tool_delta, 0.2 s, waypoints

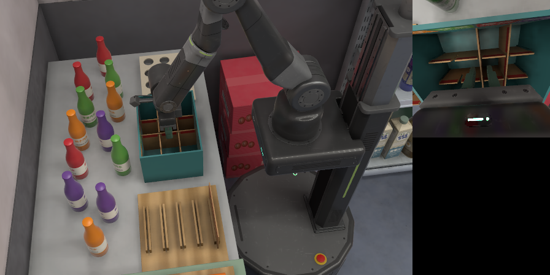R -122 1153 907, 0 100 0, -13 0 99, 26. Base. Camera 1238, 0 79 61, 100 0 0

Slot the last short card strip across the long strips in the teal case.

R499496461500500513500 B500500500
